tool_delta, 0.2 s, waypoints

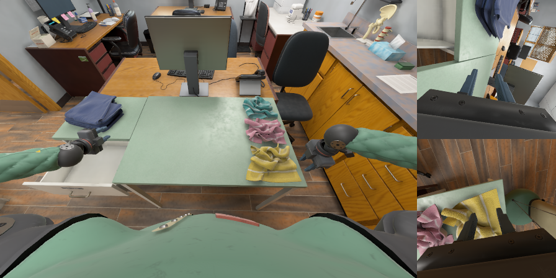R 447 589 278, 0 100 0, 0 0 -100, 44. L -528 562 439, 2 47 88, 1 -88 47, 40. Base. Head 0 54. Camera 1510, 0 81 58, 100 0 0

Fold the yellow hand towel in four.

R502502505500500500500 L414511516506500500500 B500500500
